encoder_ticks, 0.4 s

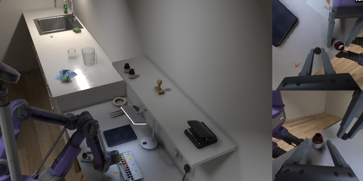R joints 31 40 164 65 113 69, 280 -165 23, 3 92 -40, 100 -3 0, 66. L joints -39 26 119 -6 83 130, 365 -156 60, 0 0 -100, -100 -2 0, 24. Torso joints 246. Camera -722 -865 1436, 76 27 -59, 34 -94 1
2396,2499,3914,2786,3329,2837,66,1603,2348,3408,1978,2989,3532,24,246

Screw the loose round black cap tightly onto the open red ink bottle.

2383,2510,3924,2786,3323,2840,26,1585,2304,3387,1976,2991,3651,0,246
